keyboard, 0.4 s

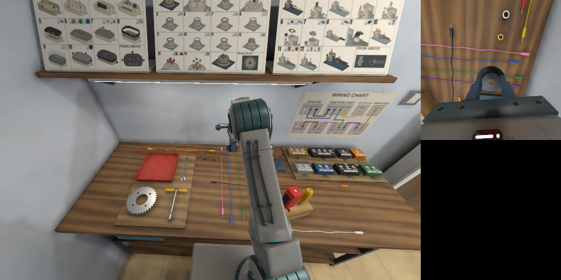R 127 610 637, 0 100 0, -13 0 99, 40. Base. Head 2 41. Camera 761, 0 66 75, 100 0 0

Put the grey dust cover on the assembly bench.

> a85 f32 s18 e11 x40
